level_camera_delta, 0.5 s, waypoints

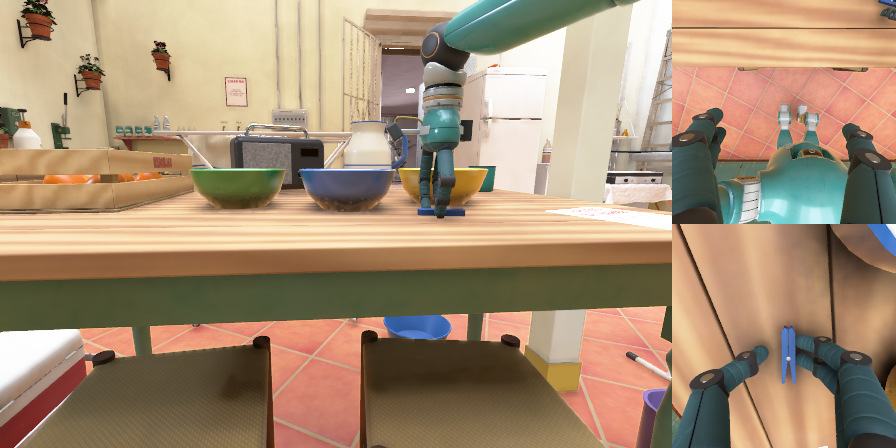R 162 66 517, 0 100 -1, 7 1 100, 30, tips 0 -26 145, 12 21 146, -12 21 146. L -135 -266 240, 0 100 0, 100 0 3, 126, tips 0 75 145, 12 -74 147, -12 -74 147. Camera 83, 0 18 98, 100 0 0

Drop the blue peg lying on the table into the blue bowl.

R500503500500500500495t500504500i500500500m500501501 L500500500
